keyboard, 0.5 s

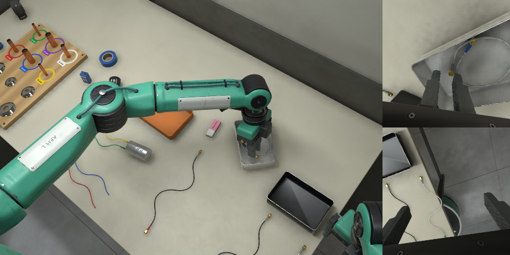R 235 844 176, 0 100 0, 65 0 -76, 110. L 72 1024 511, 0 96 -30, 56 25 79, 19. Camera 1068, -9 86 50, 99 11 0

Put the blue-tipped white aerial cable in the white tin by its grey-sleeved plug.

L> r84 w3 i9 z47
